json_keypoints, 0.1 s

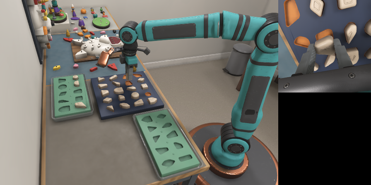R 574 -335 75, 0 0 -100, -2 100 0, 35. Base. Camera 824 493 673, -27 -72 -64, -95 31 6
{"arm": {"points": [573.7, -335.5, 195.3, 574.3, -362.8, 75.2, 573.2, -307.5, 75.4]}, "base": [0.0, 0.0, 0.000]}

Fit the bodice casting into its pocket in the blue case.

{"arm": {"points": [573.8, -335.7, 182.5, 574.5, -358.2, 62.4, 573.3, -312.5, 62.6]}, "base": [0.1, 0.0, 0.000]}
